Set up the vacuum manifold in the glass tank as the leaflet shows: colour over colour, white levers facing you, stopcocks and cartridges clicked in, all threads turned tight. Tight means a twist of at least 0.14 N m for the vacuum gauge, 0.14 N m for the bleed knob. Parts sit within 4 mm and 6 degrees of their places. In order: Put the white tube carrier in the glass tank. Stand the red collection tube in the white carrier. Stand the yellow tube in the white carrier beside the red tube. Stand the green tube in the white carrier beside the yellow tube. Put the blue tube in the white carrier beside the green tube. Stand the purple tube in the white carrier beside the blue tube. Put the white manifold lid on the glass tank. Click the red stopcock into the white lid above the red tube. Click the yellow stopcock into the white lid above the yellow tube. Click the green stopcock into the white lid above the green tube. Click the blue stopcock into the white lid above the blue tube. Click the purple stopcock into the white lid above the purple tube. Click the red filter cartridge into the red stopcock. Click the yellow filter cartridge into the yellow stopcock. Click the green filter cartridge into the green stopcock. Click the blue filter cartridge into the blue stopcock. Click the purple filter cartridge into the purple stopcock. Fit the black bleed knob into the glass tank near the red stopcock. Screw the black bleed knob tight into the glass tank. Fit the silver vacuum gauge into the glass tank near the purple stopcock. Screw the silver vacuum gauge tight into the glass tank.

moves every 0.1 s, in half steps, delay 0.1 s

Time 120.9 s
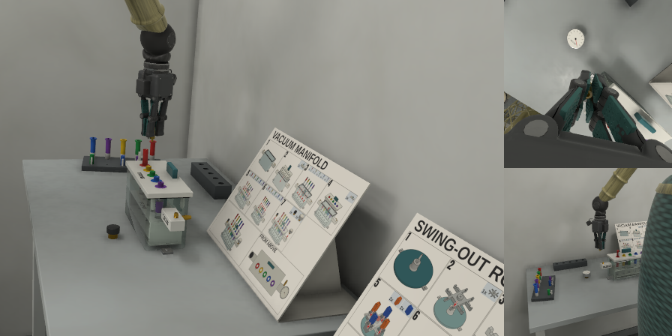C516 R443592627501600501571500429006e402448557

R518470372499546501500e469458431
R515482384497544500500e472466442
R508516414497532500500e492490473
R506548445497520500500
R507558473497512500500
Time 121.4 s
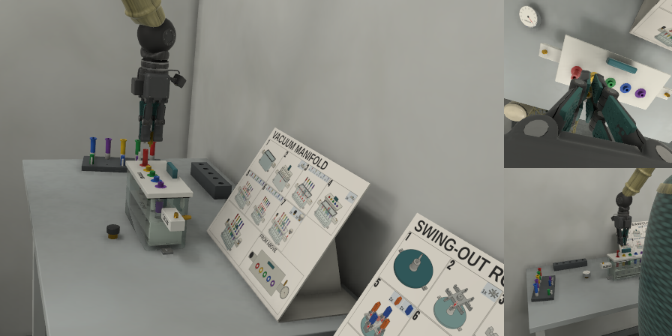C516 R447589598500600501541501409006e396439539

R503546491
R499522499
hold
R499498499
hold
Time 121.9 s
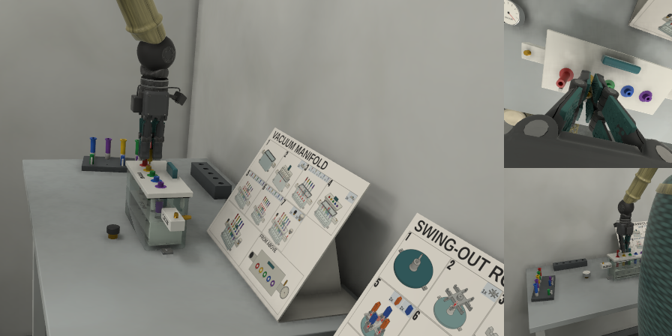C516 R448597596500600500538500407006e399443544

R500502500
R499502501
R497506500
R499510499
R500512500
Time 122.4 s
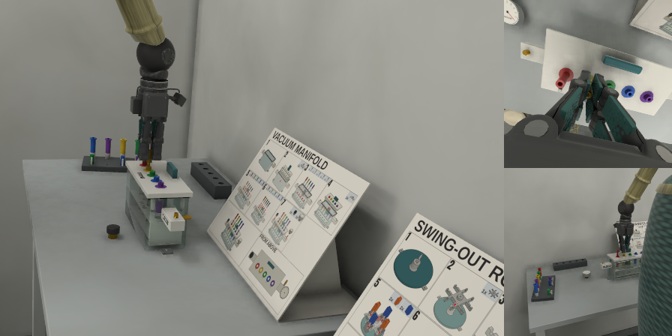C516 R447598596500600500538500407006e400443544

R500514500
R500514500
R500514500
R501516501
R501518501
